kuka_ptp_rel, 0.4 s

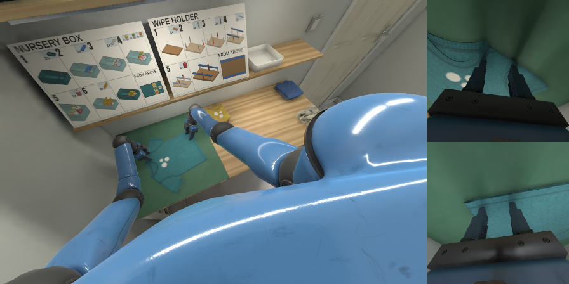R joints -5 44 26 21 -73 -99, 634 -87 26, -5 34 -94, -99 -14 0, 43. L joints 3 26 60 12 -85 -87, 593 198 24, 3 -21 -98, 99 14 0, 44. Torso joints 767. Base. Camera 91 -27 856, 45 -20 -87, -41 -91 0

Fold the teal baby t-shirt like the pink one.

R: PTP_REL {A1 0.04, A2 0.91, A3 -2.34, A4 0.16, A5 1.29, A6 -0.55}
L: PTP_REL {A1 0.03, A2 0.37, A3 -1.59, A4 0.02, A5 1.15, A6 -0.28}
